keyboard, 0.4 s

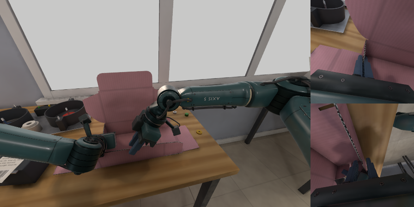R -75 321 265, -53 84 -10, 19 0 -98, 24. L -209 354 344, -21 55 81, 97 0 25, 2. Base. Head -12 30. Camera 1203, 0 50 87, 100 0 0

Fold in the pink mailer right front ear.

R> d61 r16 s1 i6 q10 l3 x24 L> x2
